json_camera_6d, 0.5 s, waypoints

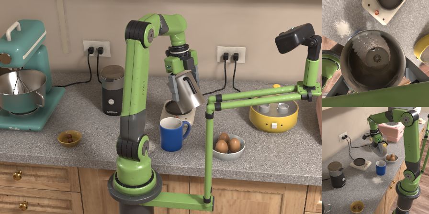R 86 -46 1805, 16 92 36, 73 -36 58, 88. Camera 1076, -2 -86 -51
{"arm": {"position": [0.086, -0.046, 1.805], "rotation": [-0.659, -0.174, 0.732, 0.735, -0.358, 0.576], "gripper": 0.088}}

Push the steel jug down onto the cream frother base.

{"arm": {"position": [0.072, -0.081, 1.932], "rotation": [-0.656, -0.603, 0.454, 0.733, -0.366, 0.573], "gripper": 0.079}}
